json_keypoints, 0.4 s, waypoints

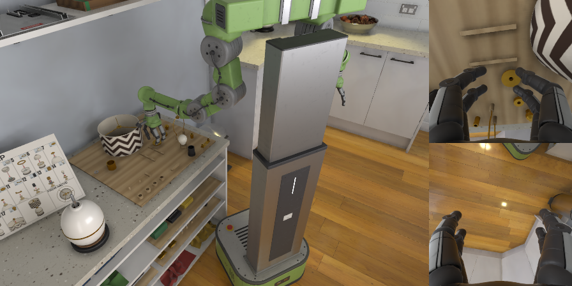R 233 -543 900, 0 0 -100, 71 71 0, 126, tips 18 -74 147, 18 74 147, -18 74 147, -18 -74 147. L 425 417 830, 0 0 -100, 93 37 0, 48, tips 18 32 147, 18 -31 147, -18 -32 147, -18 32 147. Base. Camera -824 635 1734, 73 -32 -61, -42 -91 -3
{"right": {"points": [233.1, -543.0, 1019.8, 181.2, -594.2, 899.7, 284.5, -490.8, 899.9], "thumb": [18.4, -73.8, 146.7], "index": [18.4, 73.7, 146.7], "middle": [-18.4, 73.7, 146.7], "ring": [-18.4, -73.7, 146.7]}, "left": {"points": [425.5, 417.3, 949.9, 456.6, 430.0, 829.9, 393.8, 404.9, 830.0], "thumb": [18.2, 32.2, 146.8], "index": [18.4, -31.5, 147.0], "middle": [-18.4, -31.8, 146.7], "ring": [-18.4, 31.7, 146.6]}, "base": [0.0, 0.0, 0.000]}

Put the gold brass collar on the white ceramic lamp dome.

{"right": {"points": [233.1, -542.7, 1019.8, 181.3, -594.0, 899.8, 284.6, -490.7, 899.9], "index": [18.4, 73.6, 146.7], "middle": [-18.4, 73.6, 146.7], "ring": [-18.4, -73.6, 146.7]}, "left": {"points": [457.4, 404.1, 932.5, 489.0, 416.1, 812.5, 425.5, 392.8, 812.5], "thumb": [18.2, 32.3, 146.8], "index": [18.4, -31.7, 147.0], "middle": [-18.4, -32.0, 146.7], "ring": [-18.4, 32.0, 146.7]}, "base": [0.0, -0.1, 0.000]}
